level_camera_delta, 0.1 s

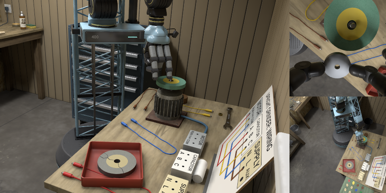R 56 348 1091, 0 100 -2, 36 -2 -93, 43, tips 0 -35 159, 30 95 176, 0 31 161, -30 95 176. Base. Camera 575, 3 40 91, 100 -7 0

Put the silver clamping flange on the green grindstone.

R538506501500483500485t500512494i500500500m500481492r500500500 B500500500
